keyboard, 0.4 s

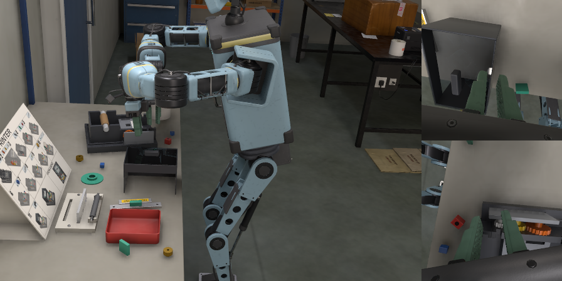R -170 831 1847, 4 99 -17, -83 -6 -56, 27. L -204 781 1637, 14 98 -11, 6 10 99, 15. Base. Camera 959, 3 44 90, 100 -7 0

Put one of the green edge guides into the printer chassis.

R> d58 f24 s76 k3 e14 l4 L> a2 r1 s101 k1 e7 l4
